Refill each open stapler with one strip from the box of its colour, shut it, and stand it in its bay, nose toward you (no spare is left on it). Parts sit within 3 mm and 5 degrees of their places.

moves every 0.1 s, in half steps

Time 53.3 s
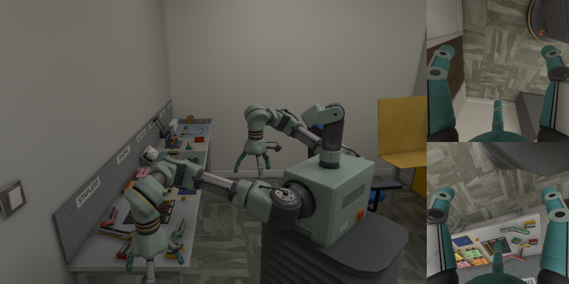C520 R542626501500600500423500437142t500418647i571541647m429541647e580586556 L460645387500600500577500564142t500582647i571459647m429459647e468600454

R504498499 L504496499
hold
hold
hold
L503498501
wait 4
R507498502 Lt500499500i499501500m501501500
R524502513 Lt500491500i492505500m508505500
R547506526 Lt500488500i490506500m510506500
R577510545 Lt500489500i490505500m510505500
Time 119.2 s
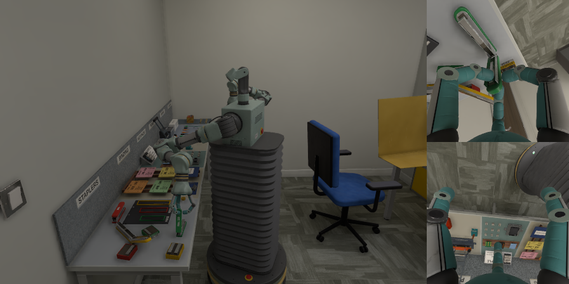C520 R535626749500600500459500409142t500418647i571541647m429541647e596598765 L461679508496590457599500489017t500515630i516493630m485493630e430632592

L511524560e524526580
L518530567508500499500t500503502i499499500m501499501
L528534578518500498500t500512508i508494506m492494507
L529528574535500496500t500521511i516489510m484489510
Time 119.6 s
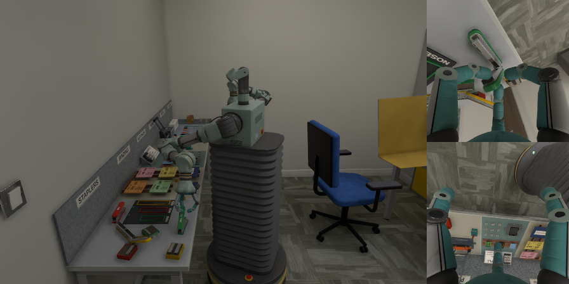C520 R535626748500600500459500409142t500418647i571541647m429541647e596598765 L464684520496592461599500489029t500523635i520489634m480489634e434635603

L521522559547500496500t500520509i517489510m482489510
L511518540557500493500i512492505
L504518529561500494500t500506502m494496502
L503522523549500494500t500504501i502499500
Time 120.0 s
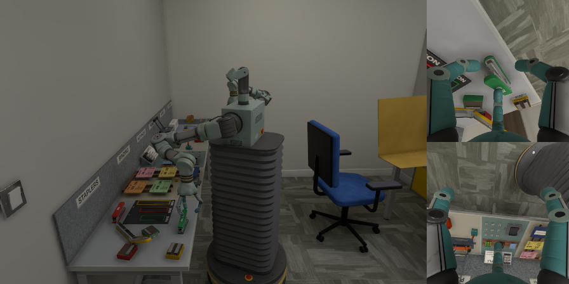C520 R535626748500600500459500409142t500418647i571541647m429541647e596598765 L466688528499600491599500489064t500540643i534480642m465480642e428623592

L503524521531500498500t500501499
L504522515t500499499
Lt500499499
hold
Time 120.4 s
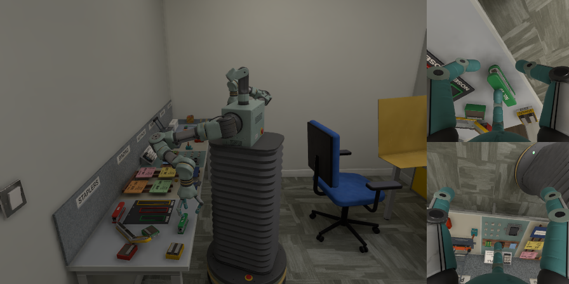C520 R535626748500600500459500409142t500418647i571541647m429541647e596598765 L466691531500600500599500489065t500540642i535480642m464480641e427621587

hold
Lm502501500
Lm502501501
L501500494t500497498i495503493m507504493
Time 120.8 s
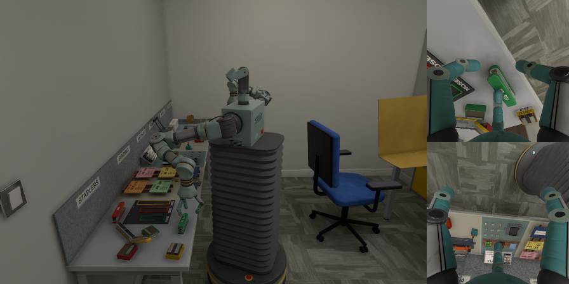C520 R535626748500600500459500409142t500418647i571541647m429541647e596598765 L466691531499600500599501489064t500540641i534480641m465480641e427621587

L499492476t500490493i489506491m512507491e497488479
L494488449500502498500t500488492i490506493m511506493e498486455
L489488410500504500500i491505497m509505497e498486423
L487494381500506500500t500496497i494503499
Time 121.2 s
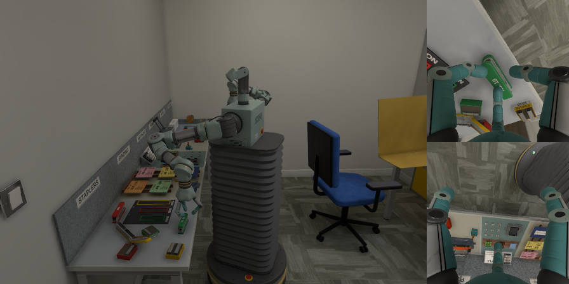C520 R535626748500600500459500409142t500418647i571541647m429541647e596598765 L465690522500600500599500488037t500528633i522487633m478487633e426619580

L485500361500506500500t500498499i495503499m505503499
L484500355500506500500t500497499i495503499m504502499
L484502355500506500500t500495500m503502500
L484500355498506500500t500497499i499501499m501501499
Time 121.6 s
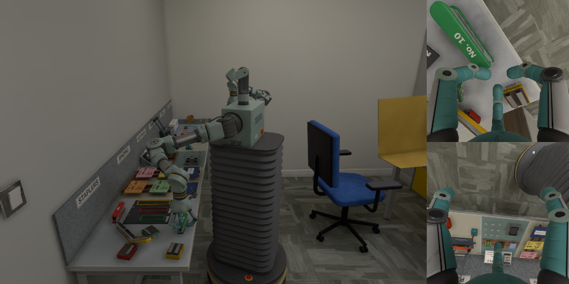C520 R535625748500600500459500409142t500418647i571541647m429541647e596598765 L462691498500600501599500484026t500523633i517490632m482490632e429620561

L486500357498506500500t500493497i492504495m508505495
L486502367498506502500t500497500i500500501m501500500
L489508394t500496498i494503497m506503497
L491514426500504502500t500500502i503498503m497498503
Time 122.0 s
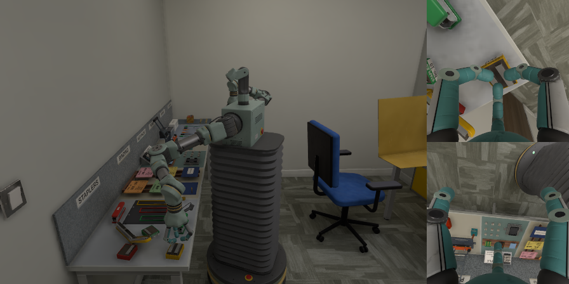C520 R535625748500600500459500409142t500418647i571541647m429541647e596598765 L460692477500600500598500481017t500519631i513492630m487492630e436622543

L495512461
L498504484i504498502
hold
hold
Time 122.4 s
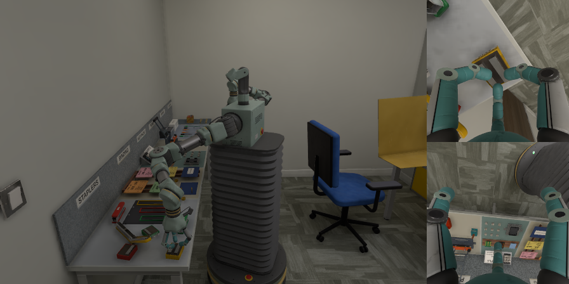C520 R535625748500600500459500409142t500418647i571541647m429541647e596598765 L459693474500600500598500480023t500519633i517490632m484490633e438623539

hold
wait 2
L504510500
L504522500
L504526500
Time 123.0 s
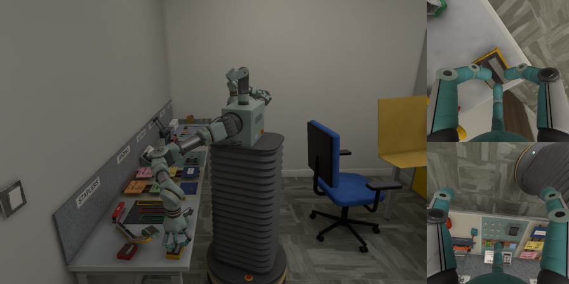C520 R535625748500600500459500409142t500418647i571541647m429541647e596598765 L459694474500600500598500480023t500519633i517490632m483490633e438624539

L502520500
L502510498
L502504500500498500500
hold
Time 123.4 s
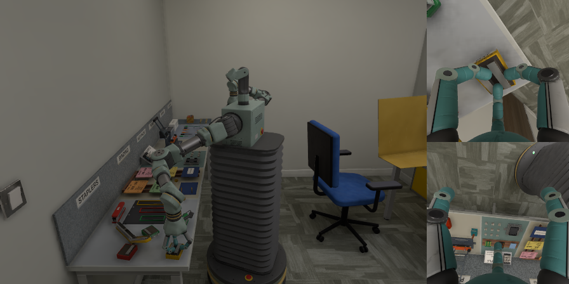C520 R535625748500600500459500409142t500418647i571541647m429541647e596598765 L459697474500600500598500480023t500519633i517490632m483490633e439626539

L502498500t500495500i497502500m504502500
Lt500494500i496502500
Lt500494500i496502500m505503500
Lt500500499i496503500m500501500
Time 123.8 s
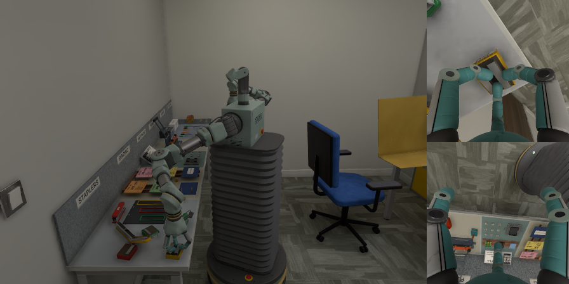C520 R535625748500600500459500409142t500418647i571541647m429541647e596598765 L459697474500600500598500481016t500516634i514491633m487491634e439626539

Lt500498498i498502498m502503498
Lm502503497
hold
Li500502499
hold
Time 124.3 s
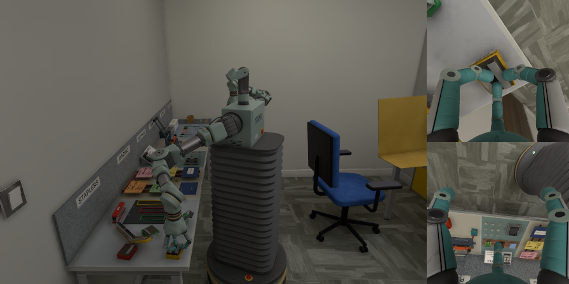C520 R535625748500600500459500409142t500418647i571541647m429541647e596598765 L459697474500600500598500481015t500516633i513491632m487491632e439626539

hold
L502490500
L502478500
L500460504
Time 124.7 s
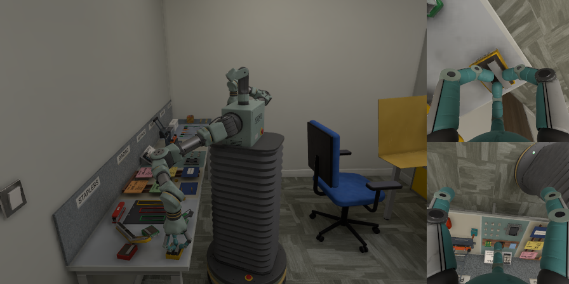C520 R535625748500600500459500409142t500418647i571541647m429541647e596598765 L459695474500600500598500481015t500516633i513492632m488492632e439625539

L493448511500498500500
L473452539500486500500i501502500m499502500
L451468570500472500500
L426486591500460500500i499501499m501502499
